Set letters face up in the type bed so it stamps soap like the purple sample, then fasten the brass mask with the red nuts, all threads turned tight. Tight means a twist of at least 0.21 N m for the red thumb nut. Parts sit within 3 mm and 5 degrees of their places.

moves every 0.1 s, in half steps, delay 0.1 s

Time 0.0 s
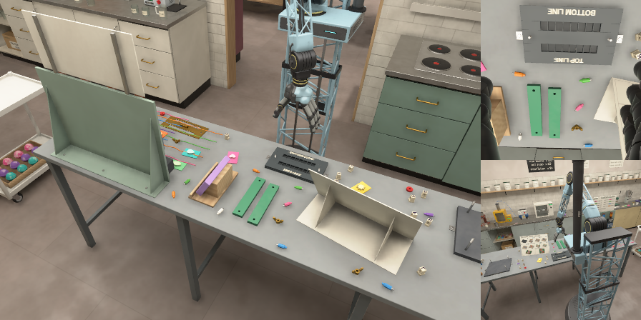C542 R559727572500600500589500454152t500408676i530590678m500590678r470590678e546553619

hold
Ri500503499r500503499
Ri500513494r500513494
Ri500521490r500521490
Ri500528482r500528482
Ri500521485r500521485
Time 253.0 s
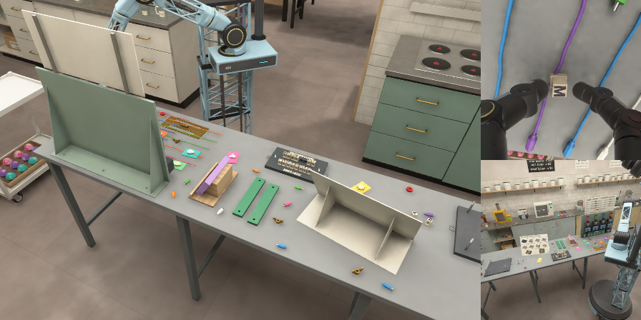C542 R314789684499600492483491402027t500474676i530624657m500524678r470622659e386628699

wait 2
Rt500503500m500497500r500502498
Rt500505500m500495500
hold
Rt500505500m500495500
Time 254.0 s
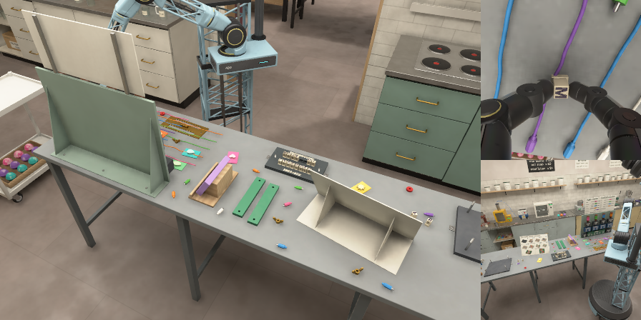C542 R314789684499600491483491402014t500480676i530624657m500518679r470621660e385628699

Rt500505498i500493506m500491496r500499501
Rt500507497m500488495r500494505
Ri500492506r500492506
Rt500508497i500492506r500491507
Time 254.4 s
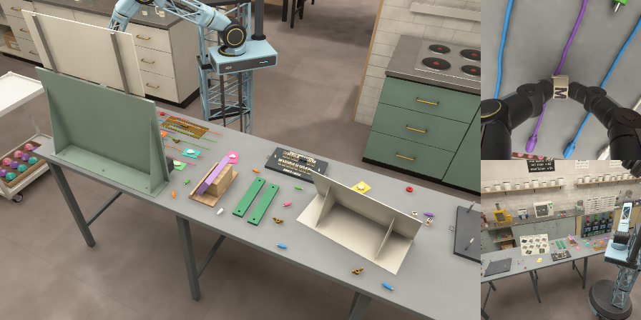C542 R314790684499600491483491402012t500481676i530619662m500516677r470618663e385628699

Ri500492506m500489496r500493505
Ri500492505r500493504
Ri500492505r500496502
R500490500i500492505r500495503
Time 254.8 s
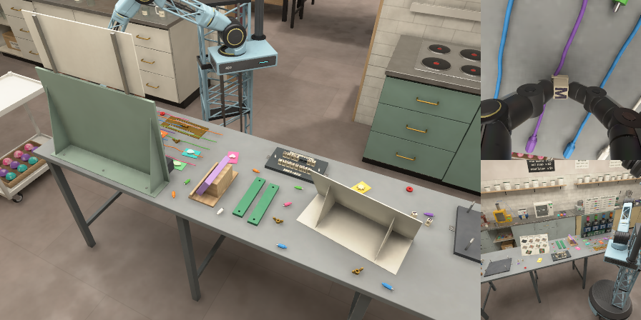C542 R314790684499600491483491402012t500481676i530609669m500516677r470608670e385628699

R500474500i500492505r500493504
R509454498i500492505r500492504
R524434491
R554430479i500497501r500496502
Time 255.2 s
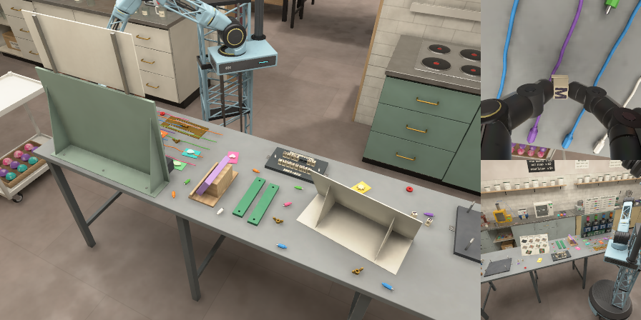C542 R316783684498600491483491402012t500481676i530600674m500516677r470600674e388625699

R589442464500502500500r500495502
R614462455e572436468
R621478450500502498500i500497501
R623492448500504498500
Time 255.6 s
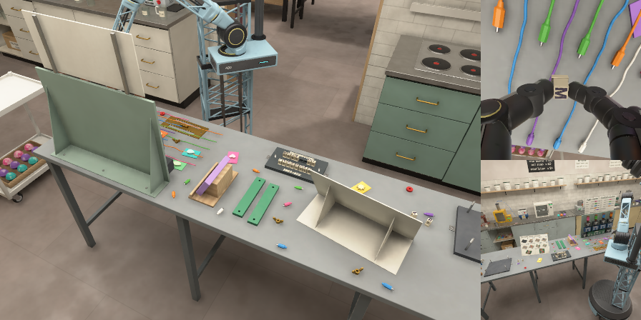C542 R335772676498600491482491402012t500481676i530598675m500516677r470595676e401610696

R625498449500504498500
R625498449500504498500
R625498449500504498500
R625500451500504498500
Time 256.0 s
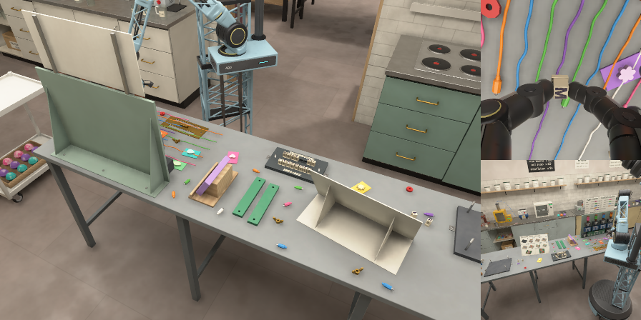C542 R362771665498600491479491403012t500481676i530595676m500516677r470595676e415601690

R625500451500504498500
R625500451500504498500
R623500448500504500500
R625500449500504500500
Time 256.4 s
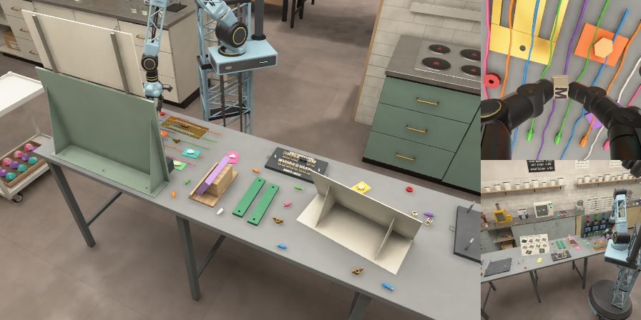C542 R389771654498600491476491403012t500481676i530595676m500516677r470595676e428596683

R625500451500504498500
R623500452500504498500
R619500452500504498500
R616500453500504498500e566492469
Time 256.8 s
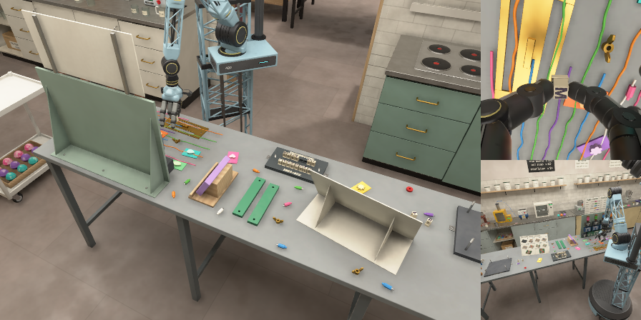C542 R415771643497600492472491404012t500481676i530595676m500516677r470595676e443592675

R614500455e558494476
R607500457500502498500e558496478
R603500458500504500500e560498478
R599500460500504500500e562498478
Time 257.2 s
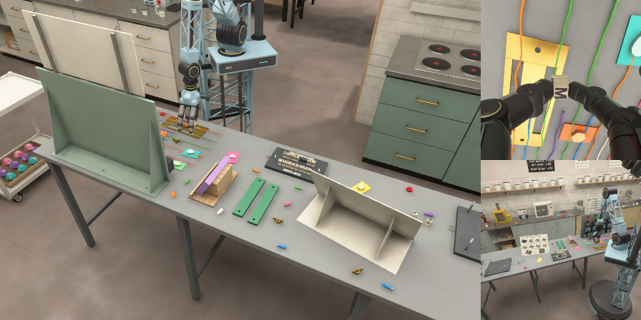C542 R439771634497600492470492405012t500481676i530595676m500516677r470595676e457591668

R594498461498504500500e561500480
R592498462e563500483
R589500464500502498500e567502482
R589500464500504498500e571504482
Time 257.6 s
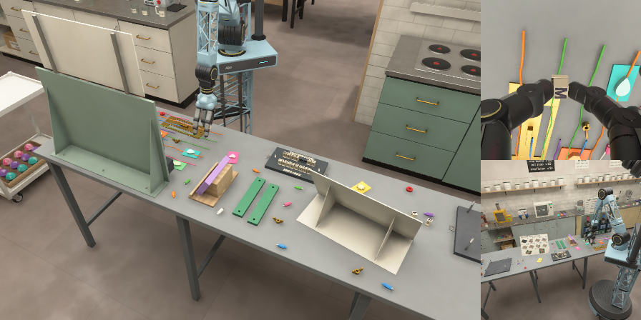C542 R460771625497600492468491406012t500481676i530595676m500516677r470595676e472591663

R589500464e572506487
R589500466498502500500e574506489
R589500464498502500500e577508492
R592500462500504500500e579510494
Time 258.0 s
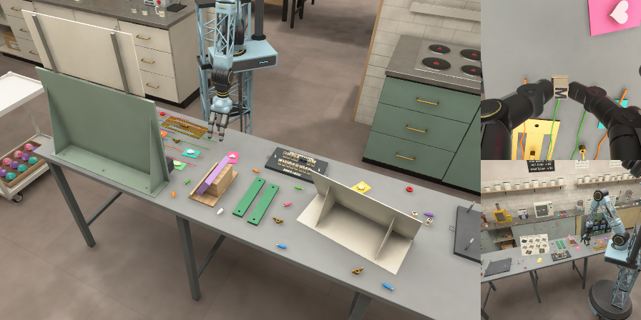C542 R479771618497600491465491407012t500481676i530595676m500516677r470595676e488592660

R596500461e580512497
R601498458500504500500e582514499
R605500457e584516501
R610500456498504500500e585520504
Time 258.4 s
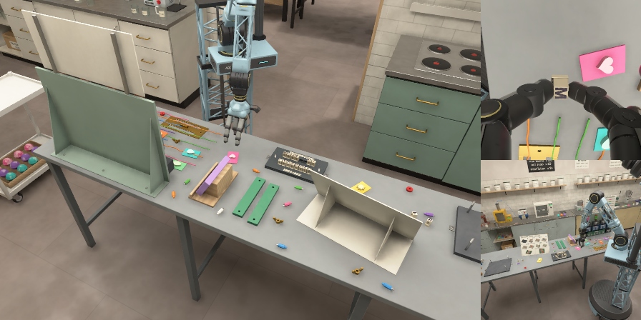C542 R500771609497600492462492408012t500481676i530595676m500516677r470595676e506595659

R616500453498504500500e589522506
R623500452500504500500e589528506
R623500448500504500500e587532506
R623500448e582534507
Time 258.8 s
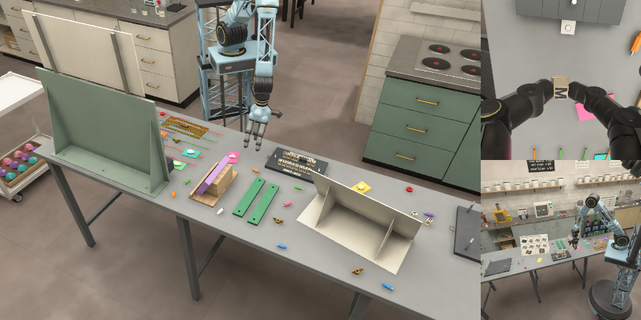C542 R525771599496600492460492409012t500481676i530595676m500516677r470595676e525600660

R623500450498504500500e578536506
R623502450
R625504449498502500500
R617508451
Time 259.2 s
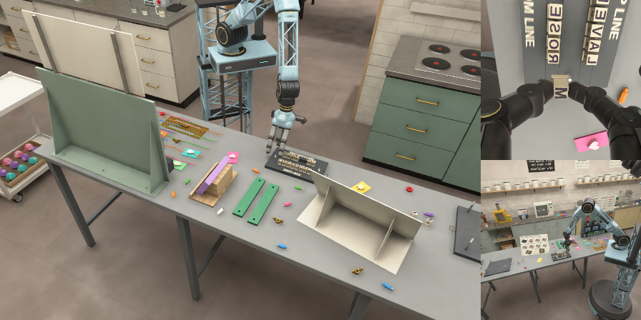C542 R552772588496600492457491410012t500481676i530595676m500516677r470595676e543608661

R600514460
R576522469
R545530483498502498500
R516528491
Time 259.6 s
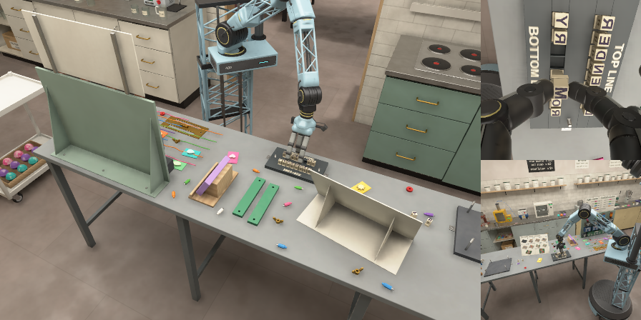C542 R572775580495600492457491410012t500481676i530595676m500516677r470595676e555619660

R502516498
hold
hold
hold
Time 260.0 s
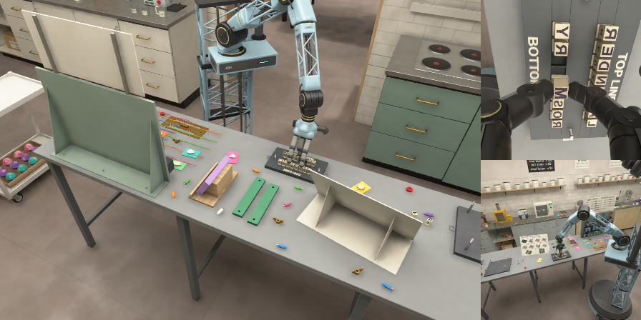C542 R573778579496600492456491411012t500481676i530595676m500516677r470595676e557622659

hold
hold
R498500500
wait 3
R498510500502498500500
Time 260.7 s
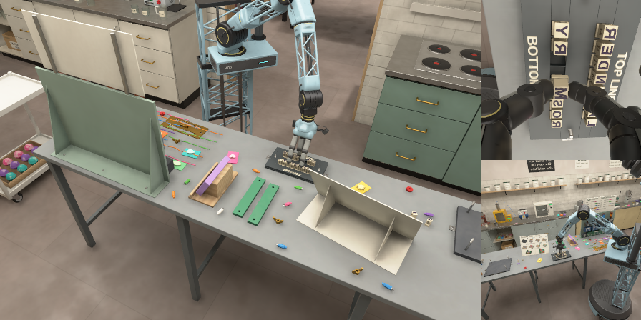C542 R573778579496600492456491411012t500481676i530595676m500516677r470595676e557622658

R498522500
R498526500500498500500
R502520500
R502514502
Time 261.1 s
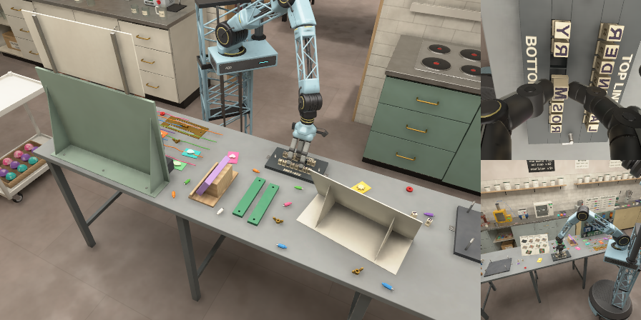C542 R572782579496600492457492410012t500481676i530595676m500516677r470595676e557624656

R500512500
R500510500
R500508500
R500506500
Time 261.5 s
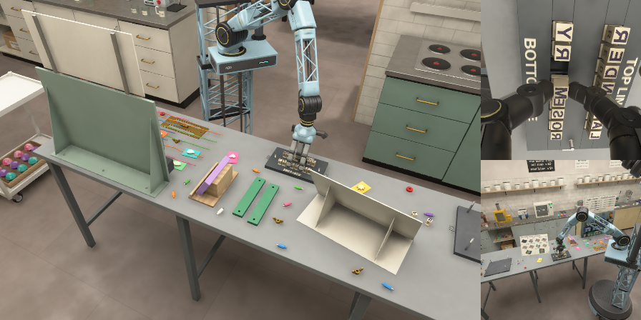C542 R573785579496600492457491410012t500481676i530595676m500516677r470595676e557626655

R500508500
R500510500
R500510500
hold
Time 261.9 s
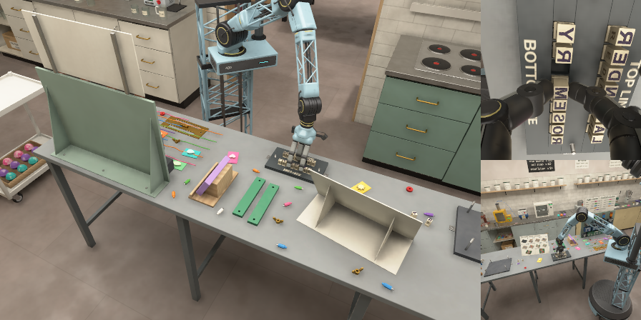C542 R573787579496600492457491410012t500481675i530595676m500516677r470595676e558627655

hold
hold
Rt500506498m500492498
Rt500502499m500497499
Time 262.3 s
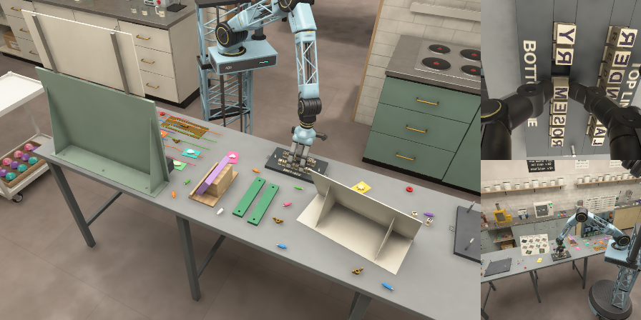C542 R573788579496600492457491410012t500481675i530595676m500516677r470595676e558627654

Rt500499500m500501500
hold
Rt500499500
Rt500498500m500500499
Rt500496500m500503500
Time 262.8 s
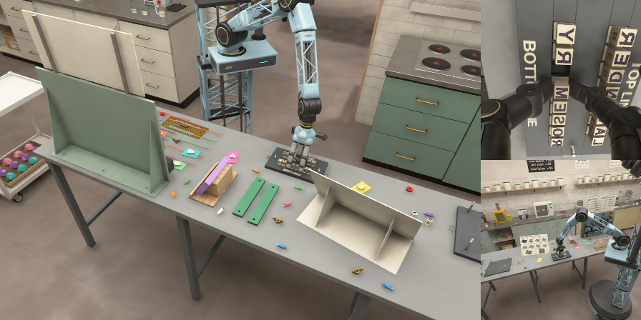C542 R573788579496600492457491410015t500480675i530595676m500518678r470595676e558627654

Rt500494500i500510495m500505500r500510495
Rt500493500i500517491m500505500r500519489
Rt500493500i500517490m500503500r500520488
Ri500516489r500519487
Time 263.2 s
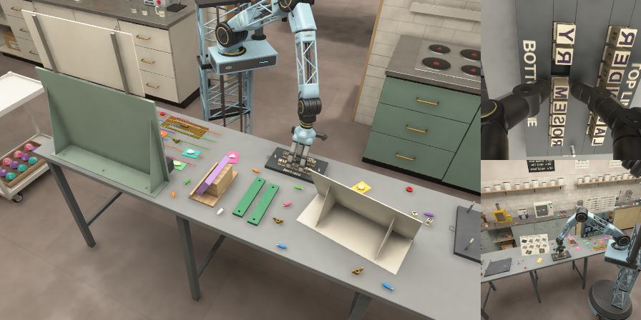C542 R573788579496600492457491410023t500476675i530603672m500522678r470602672e558627654

Rt500496501i500514489r500513490
R500496500i500511491
R500482500i500508494r500505496
R498464502t500501500r500503498
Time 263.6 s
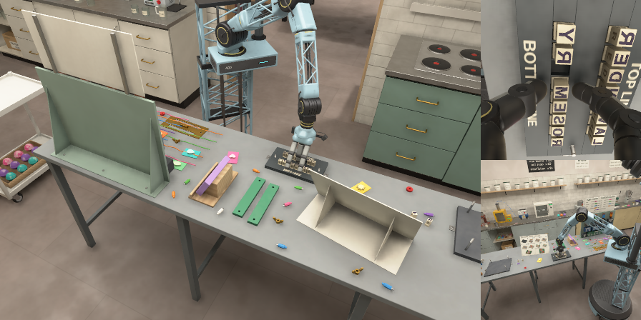C542 R573787579496600492457491410028t500471676i530621660m500523678r470621659e558627654

R491438502500498500500t500503500
R480420506500496502500
R447414511502488502500
R412422518502478502500
